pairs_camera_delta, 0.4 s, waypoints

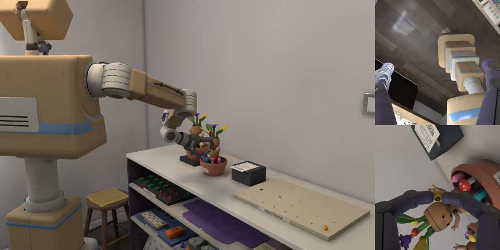R 113 118 1484, 83 34 44, -53 72 45, 8, tips 0 -12 129, 0 12 130. L -670 -233 1437, 0 98 20, 98 3 -17, 126, tips 0 75 146, 0 -74 147. Base. Camera 565, -1 -98 -20

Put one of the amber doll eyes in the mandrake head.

R: position x=-38 y=-13 z=+34 rotation rx=+10.7 ry=+4.9 rz=-21.3 grip=-8 thumb thumb_x=+0 thumb_y=+14 thumb_z=-9 index index_x=+0 index_y=-22 index_z=-15 | L: position x=-1 y=+0 z=+0 rotation rx=+0.0 ry=+0.0 rz=+0.0 | base forward=+0 left=+0 turn_left=+0.0
